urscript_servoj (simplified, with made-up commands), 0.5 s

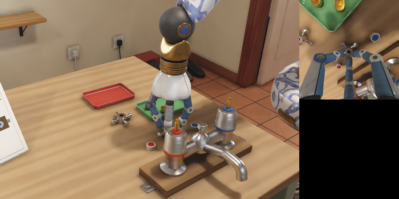R joints 2 38 -2 99 2 43 -121, 544 -30 32, 1 0 -100, -43 90 0, 18, tips 0 -23 146, 18 10 146, -6 3 145. Torso joints 492. Camera 970 633 556, -42 -76 -50, -88 47 4
servoj([0.0364, 0.6628, -0.0375, 1.7288, 0.0395, 0.7441, -2.1145])
rq_move(223)
set_thumb([0.000, -0.023, 0.146])
set_index([0.018, 0.010, 0.146])
set_middle([-0.006, 0.003, 0.145])
set_torso([0.492])

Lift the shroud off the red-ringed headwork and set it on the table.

servoj([-0.0356, 0.5368, -0.0233, 1.5649, 0.0166, 1.0292, -2.0039])
rq_move(149)
set_thumb([0.000, -0.038, 0.146])
set_index([0.032, 0.018, 0.146])
set_middle([-0.032, 0.018, 0.146])
